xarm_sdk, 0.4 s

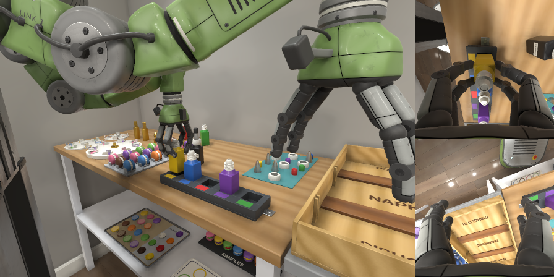R 340 -428 1071, 0 0 -100, 0 100 0, 126, tips 18 -74 147, 18 74 147, -18 74 147, -18 -74 147. L 325 55 965, 0 1 -100, 94 33 0, 33, tips 19 24 146, 18 -26 146, -18 -25 146, -18 24 146. Base. Camera 83 -563 1170, 49 84 -25, 86 -51 -4
right.set_servo_cartesian([340.0, -428.1, 1071.0, 179.9, -0.1, 180.0])
right.set_gripper_position(850)
right.move_thumb(18.4, -73.8, 146.7)
right.move_index(18.4, 73.6, 146.7)
right.move_middle(-18.4, 73.6, 146.7)
right.move_ring(-18.4, -73.6, 146.7)
left.set_servo_cartesian([325.4, 55.3, 965.0, 179.9, -0.4, 109.3])
left.set_gripper_position(226)
left.move_thumb(18.8, 23.7, 146.2)
left.move_index(18.4, -25.8, 146.3)
left.move_middle(-18.4, -24.7, 146.1)
left.move_ring(-18.4, 23.7, 146.1)
base.move(0.0, 0.0, 0.0)

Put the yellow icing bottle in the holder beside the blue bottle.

right.set_servo_cartesian([340.1, -428.1, 1071.0, 179.9, -0.1, 180.0])
left.set_servo_cartesian([326.0, 53.6, 938.1, 180.0, -0.4, 109.4])
left.set_gripper_position(127)
left.move_thumb(18.7, 10.7, 142.0)
left.move_index(19.4, -5.8, 139.3)
left.move_middle(-17.4, -5.7, 140.1)
left.move_ring(-17.4, 5.7, 140.1)
base.move(0.2, 0.0, 0.0)
